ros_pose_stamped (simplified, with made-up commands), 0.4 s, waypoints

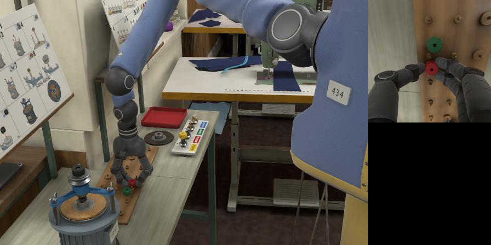R 335 -688 34, -1 0 -100, 61 -79 0, 17, tips 0 -20 175, 15 21 178, -15 20 178. Base. Camera 1063 538 936, -55 -71 -44, -78 63 -4
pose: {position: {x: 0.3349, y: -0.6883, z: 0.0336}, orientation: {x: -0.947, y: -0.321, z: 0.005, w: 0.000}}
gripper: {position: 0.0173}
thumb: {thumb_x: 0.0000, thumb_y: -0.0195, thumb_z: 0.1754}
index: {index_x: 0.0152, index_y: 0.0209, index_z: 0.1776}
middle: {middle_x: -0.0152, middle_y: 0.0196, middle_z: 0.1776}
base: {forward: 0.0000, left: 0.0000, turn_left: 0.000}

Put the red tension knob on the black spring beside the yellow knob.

pose: {position: {x: 0.3349, y: -0.6883, z: 0.0376}, orientation: {x: -0.948, y: -0.317, z: 0.004, w: -0.002}}
gripper: {position: 0.0025}
thumb: {thumb_x: 0.0000, thumb_y: 0.0020, thumb_z: 0.1661}
index: {index_x: 0.0152, index_y: 0.0029, index_z: 0.1706}
middle: {middle_x: -0.0152, middle_y: 0.0028, middle_z: 0.1710}
base: {forward: -0.0002, left: 0.0000, turn_left: 0.000}
